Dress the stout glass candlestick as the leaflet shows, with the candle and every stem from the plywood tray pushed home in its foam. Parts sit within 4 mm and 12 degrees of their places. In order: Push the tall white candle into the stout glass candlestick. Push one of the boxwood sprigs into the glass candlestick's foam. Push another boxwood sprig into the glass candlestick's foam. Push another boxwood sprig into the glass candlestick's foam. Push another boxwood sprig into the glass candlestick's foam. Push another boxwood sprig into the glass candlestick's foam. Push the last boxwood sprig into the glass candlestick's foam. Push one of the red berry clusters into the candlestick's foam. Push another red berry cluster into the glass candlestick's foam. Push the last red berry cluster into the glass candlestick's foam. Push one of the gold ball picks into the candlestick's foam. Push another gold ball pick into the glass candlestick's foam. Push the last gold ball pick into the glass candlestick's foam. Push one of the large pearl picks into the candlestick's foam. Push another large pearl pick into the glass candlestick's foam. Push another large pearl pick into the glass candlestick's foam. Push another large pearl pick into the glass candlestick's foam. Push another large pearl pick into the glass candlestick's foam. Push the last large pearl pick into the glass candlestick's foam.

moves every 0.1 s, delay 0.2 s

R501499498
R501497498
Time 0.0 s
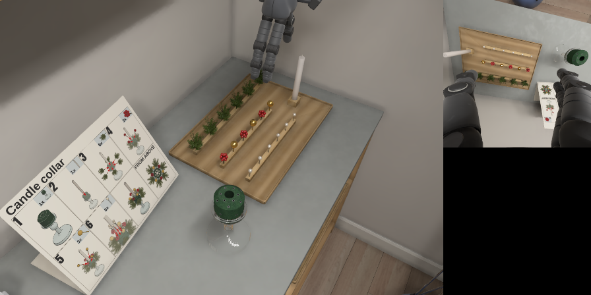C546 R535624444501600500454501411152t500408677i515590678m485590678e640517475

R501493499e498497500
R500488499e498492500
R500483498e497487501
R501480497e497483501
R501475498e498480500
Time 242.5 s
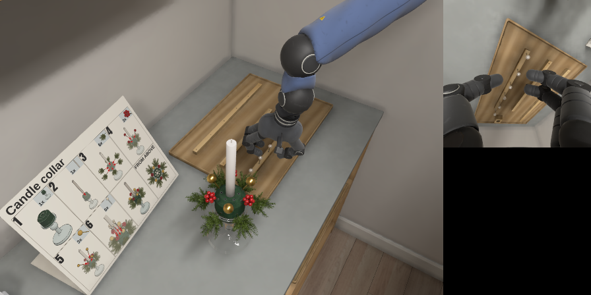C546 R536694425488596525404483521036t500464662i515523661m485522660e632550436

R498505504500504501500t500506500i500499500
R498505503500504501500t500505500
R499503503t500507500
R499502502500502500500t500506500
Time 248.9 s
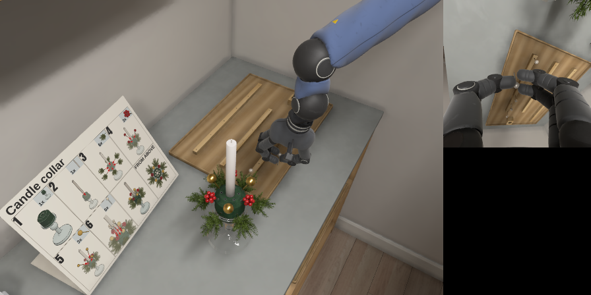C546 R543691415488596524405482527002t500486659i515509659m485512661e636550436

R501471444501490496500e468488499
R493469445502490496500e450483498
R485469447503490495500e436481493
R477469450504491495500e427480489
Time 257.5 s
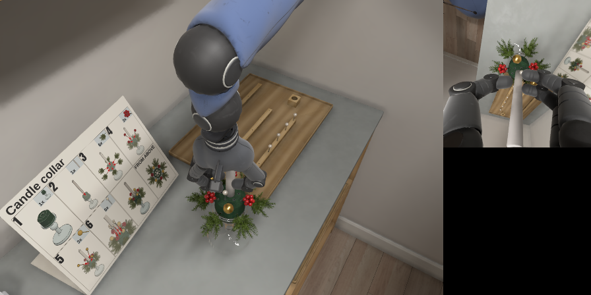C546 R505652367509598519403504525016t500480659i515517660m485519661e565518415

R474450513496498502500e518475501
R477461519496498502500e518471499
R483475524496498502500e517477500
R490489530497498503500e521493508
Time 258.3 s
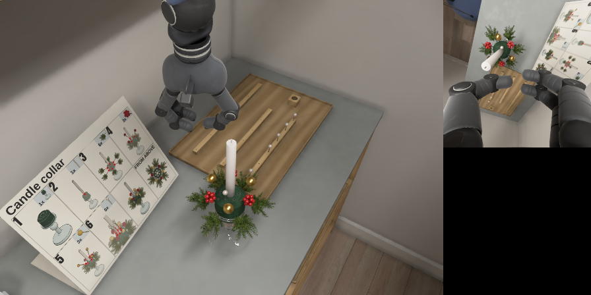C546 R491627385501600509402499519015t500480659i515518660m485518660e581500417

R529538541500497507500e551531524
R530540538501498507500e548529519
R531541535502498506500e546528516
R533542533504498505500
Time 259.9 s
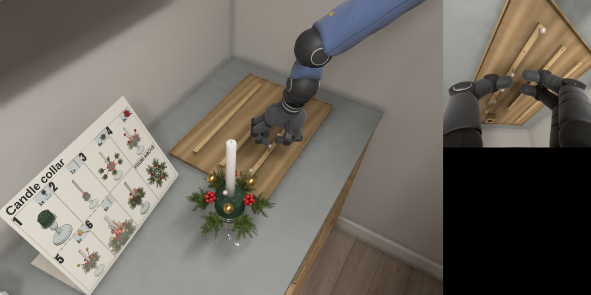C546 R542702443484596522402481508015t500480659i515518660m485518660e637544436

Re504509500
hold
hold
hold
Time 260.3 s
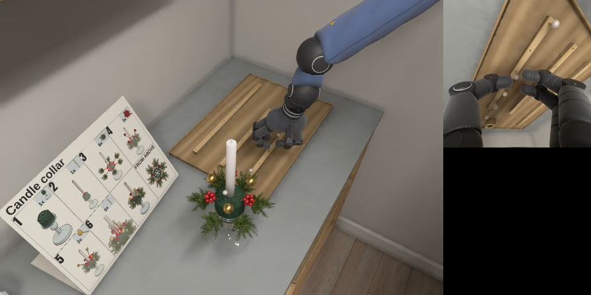C546 R543706445483596523402481508015t500480659i515518660m485518660e640551435

hold
R500501499
R500505500e502510500
R499509501e504519499
R499512502e504521499
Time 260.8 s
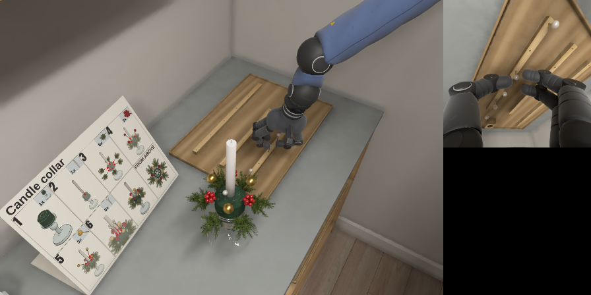C546 R543707445483596523402481508015t500480659i515518660m485518660e639551435

R498512501e501518499
R498510501e500514499
R498506500e498510499
R499502499
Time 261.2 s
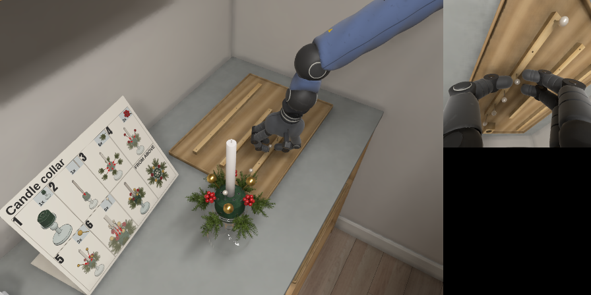C546 R542712446483596523402481508015t500480659i515518660m485518660e640558435

R500499499
hold
hold
hold
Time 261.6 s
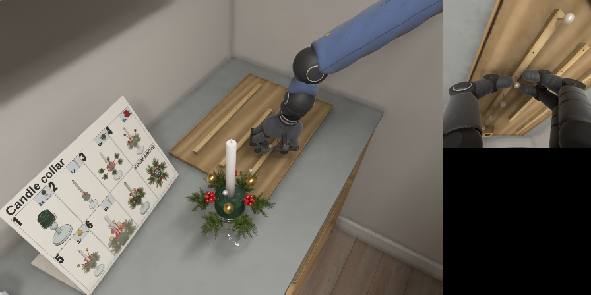C546 R541714446483596523402481508015t500480659i515518660m485518660e640560435

Rt500505500i500495500m500495500
hold
Rt500505500i500495500m500495500
Rt500504500i500495500m500495500
Rt500499500i500495500m500499500
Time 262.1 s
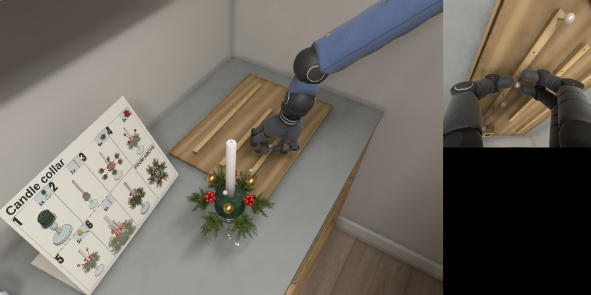C546 R542714446483596523402481508007t500484659i515514660m485514660e640560435

Ri500495500
Rt500500499i500500499m500498499
Rt500503498i500500499m500497498
hold
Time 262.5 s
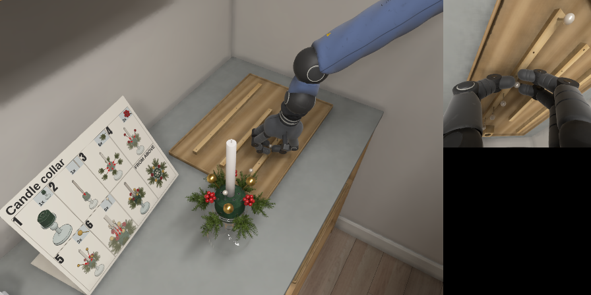C546 R542714446483596523402481508005t500484659i515509660m485514661e640560435

R500496498t500502499
R500492498m500497499
R500487499
R501483499
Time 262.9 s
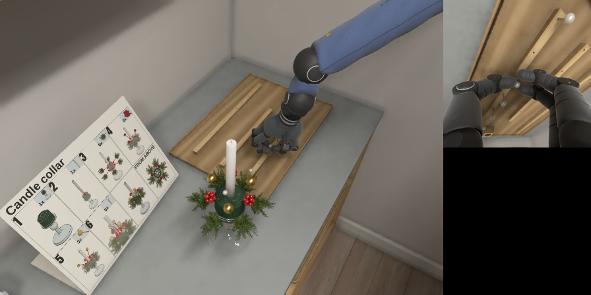C546 R542714446483596523402481508003t500486658i515510659m485513660e640560435

R501481499
R501482499
R500485499
R499490498
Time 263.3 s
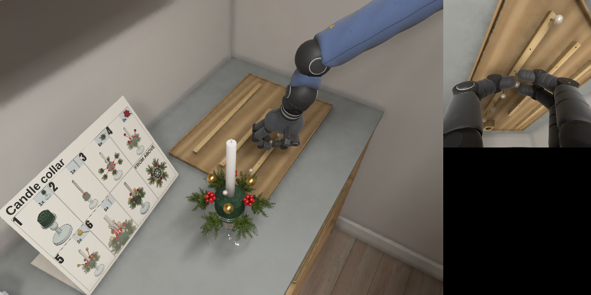C546 R542708446483596523402480508003t500486658i515510659m485512660e643558435

hold
R500498499
hold
hold
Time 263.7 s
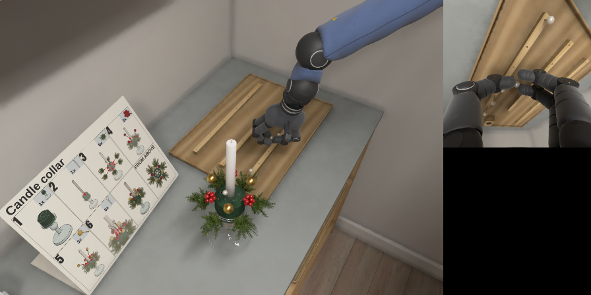C546 R541704446483596523402480508003t500486658i515510659m485512660e645556435

R500489497
R500478494e504491500
R500470488500497500500e505487499
R499467481500494499500
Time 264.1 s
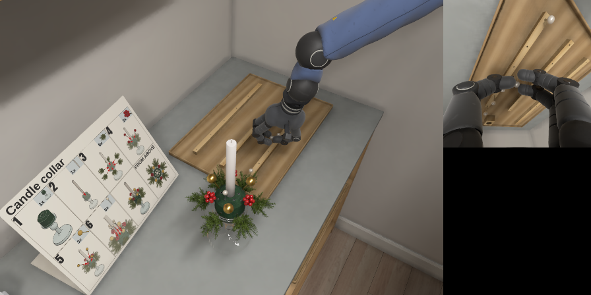C546 R541703446483596523402480508003t500486658i515510659m485512660e645556435

R498465472501491499500
R495464463501487499500t500502500
R494466456501484499500i500499500m500497499
R494470453501482499500e500488501
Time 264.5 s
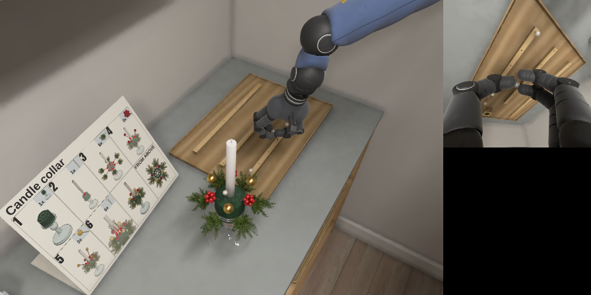C546 R541690439481596522402481500003t500486658i515510659m485512660e649550435

R493473453501481498500t500502499
R493475452502480498500
R493477452502479499500
R492478452502478499500e489493501
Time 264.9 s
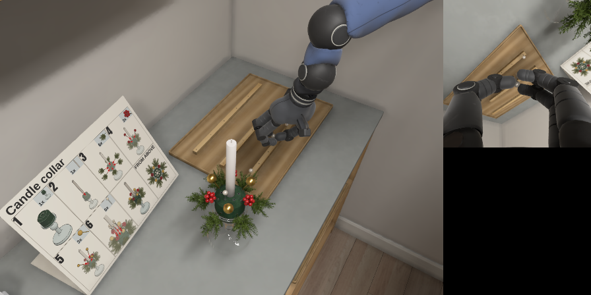C546 R538677420477596518405482475002t500486659i515509659m485512661e649545435

R491478453503478499500e484491501
R490479452503479499500e480492501
R488480451503480500500e477490500
R487481451503480500500
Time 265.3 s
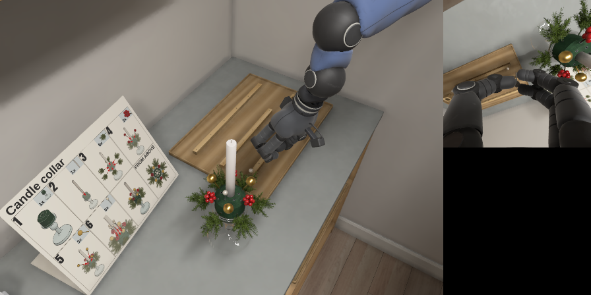C546 R534668400474595514418485445001t500487659i515509659m485512661e644541435

R486481451504481499500
R484482451504482499500
R482487455503485500500e457491496
R481491462502489500500e463492496
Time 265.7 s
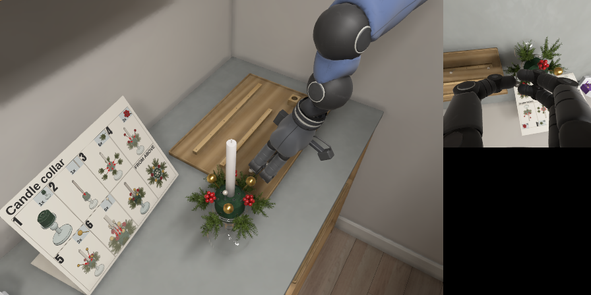C546 R528660380470595511437489423001t500487659i515509659m485512661e629537435

R480498475501492500500e471499496
R482506487501495500500e481505497
R483511501500497500500
R485514509
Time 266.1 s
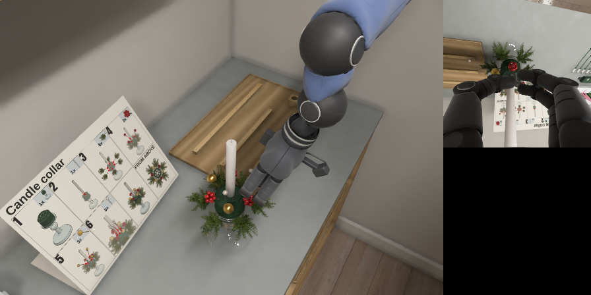C546 R519657365469595509452493413001t500487659i515509659m485512661e610533433

R488515513
R491513511
R495507506
hold
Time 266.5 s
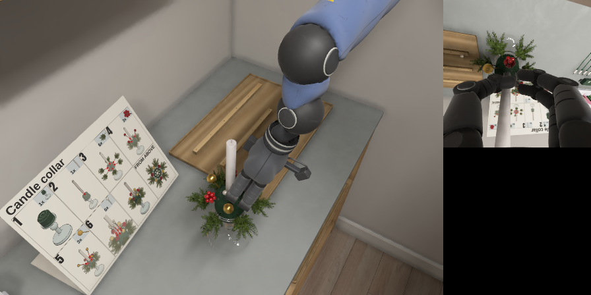C546 R513663368469595508454493411001t500487659i515509659m485512661e607537433

hold
hold
R501501499
R501503500501501500500
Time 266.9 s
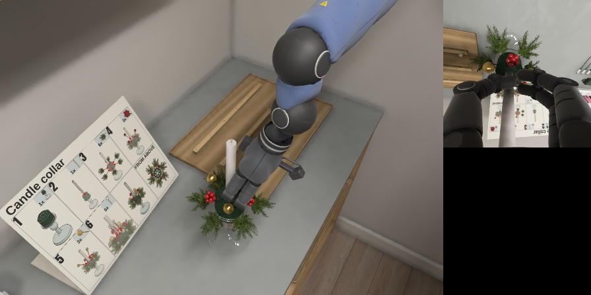C546 R511665370469595508454493411001t500487659i515509659m485512661e608539433

R502503500501502499500
R501502499501502499500
R500502499
R499501499
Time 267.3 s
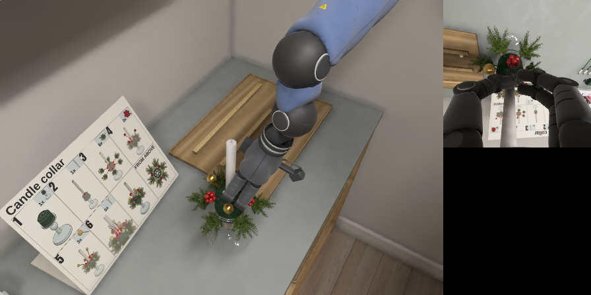C546 R512666370469595509453494412001t500487659i515509659m485512661e607540433

R499501499
R499501499
R499501499
R499501499
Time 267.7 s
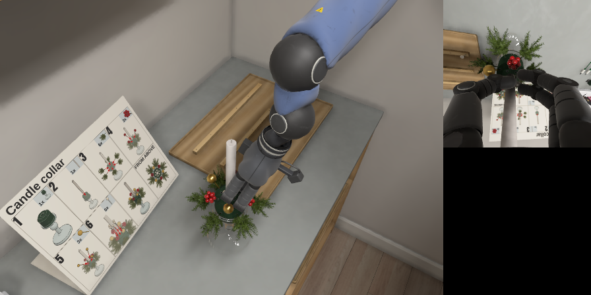C546 R511668371470595510452494412001t500487659i515509659m485512661e606540433

R499501499
R500501499
R500501498
R500501498
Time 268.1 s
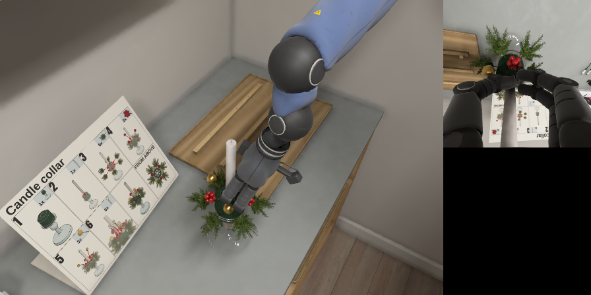C546 R511669371470595510452494412001t500487658i515509659m485512661e605541433

R500501498
hold
hold
hold
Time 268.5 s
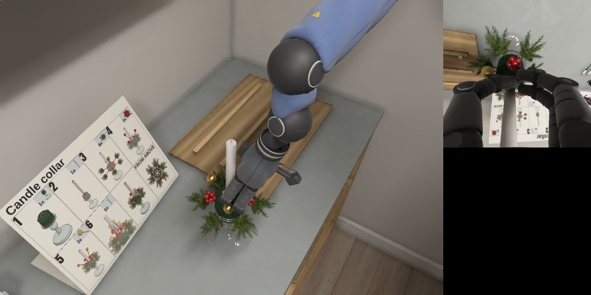C546 R511670371470595510452494412001t500487658i515509659m485512661e605542433

Rm500498499
Rt500500499m500499500
Rt500498500i500502500m500502500
Rt500497500i500503500m500503500
Rt500496500i500505500m500505500
Rt500495500i500507500m500505499
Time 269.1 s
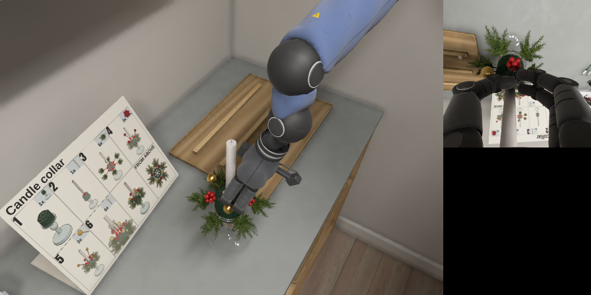C546 R511670371470595510452494412004t500485658i515509659m485513661e605542433

Rt500497500i500506500
hold
Ri500503501
hold
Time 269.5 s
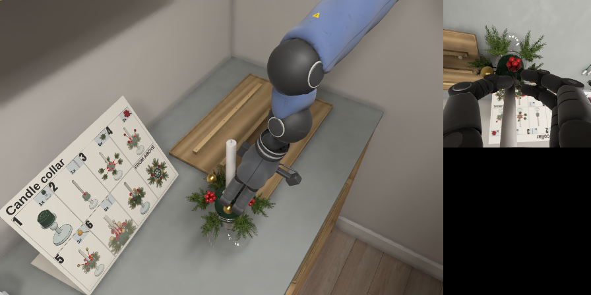C546 R511670371470595510452494412014t500481658i515516659m485518660e605542433

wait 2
R501496499500502499500
R502494499500505497500e493492498
R504493499500509495500e485488496
R506492500501512492500
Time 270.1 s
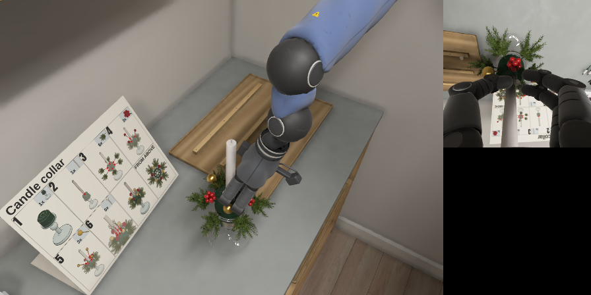C546 R511669371471595511450494413015t500481658i515518660m485518660e605541433

R507494500501514491500
R507498500501514491500
R506501501501509494500
R504503500500505497500
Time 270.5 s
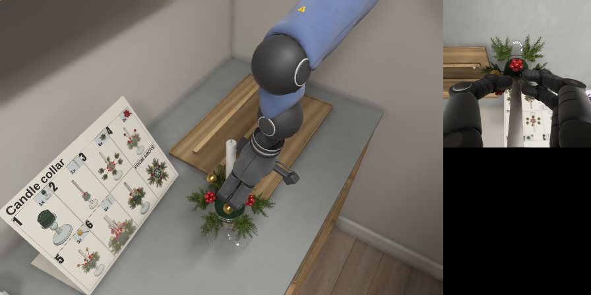C546 R514667372483597515435500424015t500481658i515518660m485519660e595536430

R503504499
R501504498
R500503498
R500502498m500500501
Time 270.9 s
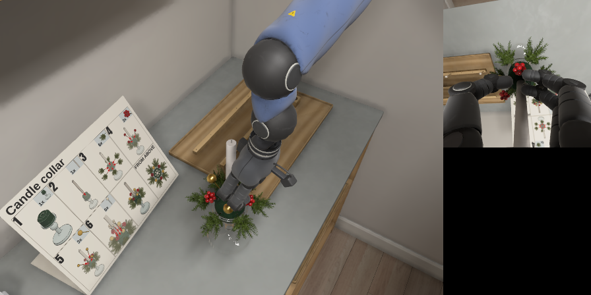C546 R515669372488598516430503428015t500481658i515518660m485518660e592536429

hold
Rm500501502
hold
Rm500502503
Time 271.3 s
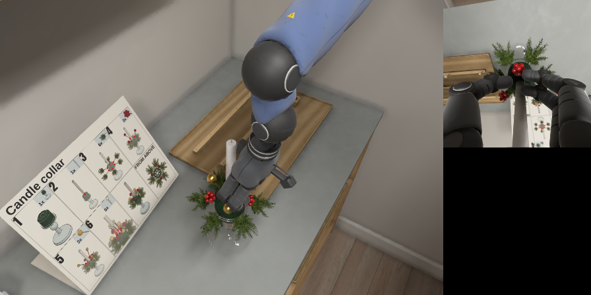C546 R515669372488598516430503428014t500481658i515518660m485517659e591537429

R501500499
R502493498501500499500
R504487498m500502503
R511486498499499499500m500500501
R521489500498497499500m500499499e528494508
R532496507496494499500e546500512
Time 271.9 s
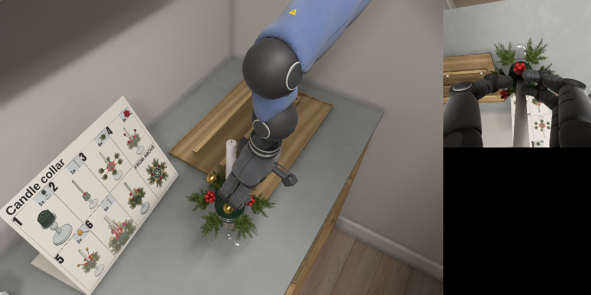C546 R516667372489598516430504428015t500481658i515518660m485519661e591535429

R540503514494492499500e565508515
R539510522493490499500e577515515
R534515528492488500500e577518510
R525521535492485502500e577518506
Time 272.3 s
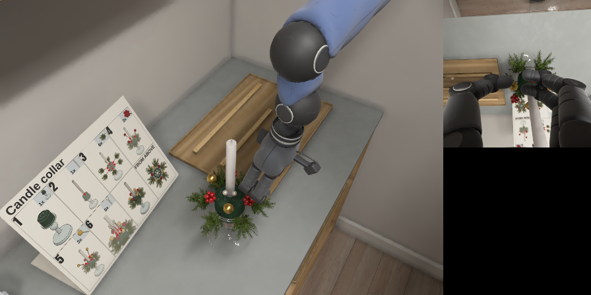C546 R529665375489599510436501423015t500481658i515518660m485518661e609535433

R517525540492483504500e571519502
R509528543494483507500e557519499
R502530545496483509500
R494531545499483510500
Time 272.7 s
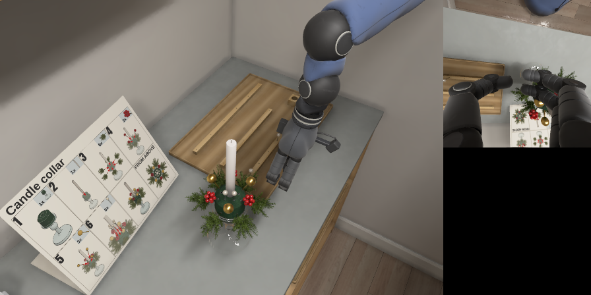C546 R540675389486599495454489412015t500481658i515518660m485518660e639542435

R489532544501483510500
R485530540502486509500
R483529536503490508500
R483527528503494506500
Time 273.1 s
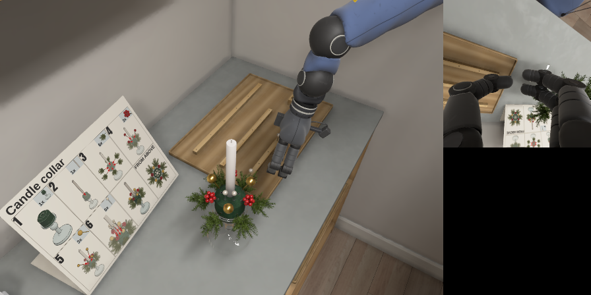C546 R539688408476596486480482404015t500481658i515518660m485518660e651549434

R485524521503497504500e489521500
R486521513502499502500
R489518507
R492510503
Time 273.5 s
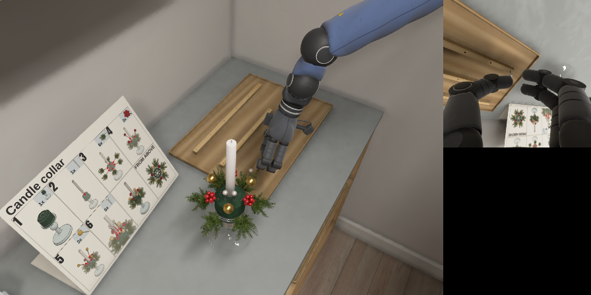C546 R532702423470594486493483402015t500481658i515518660m485518660e646557435

hold
hold
hold
R499501497501500500500
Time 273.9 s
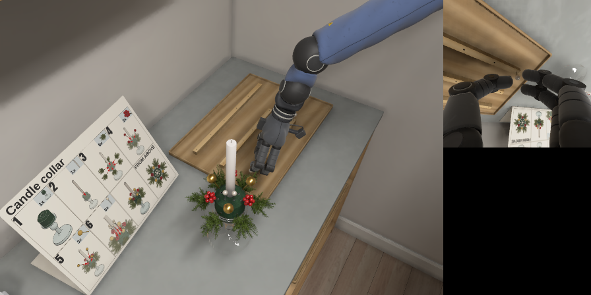C546 R529707424470594486493484402015t500481658i515518660m485518660e643559435

R498505497502500500500
R496510496
R495513496502500501500
R495514496
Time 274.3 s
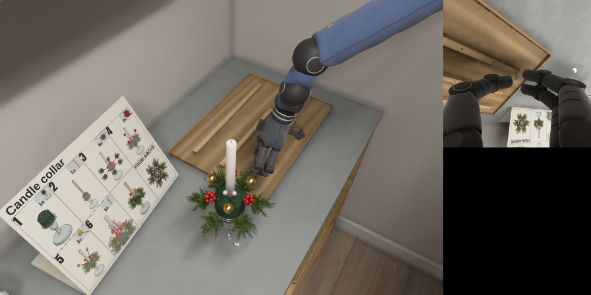C546 R529708424470595488493485401015t500481658i515518660m485518660e642560435

R496511496
R498506497
R500502498
R500500499
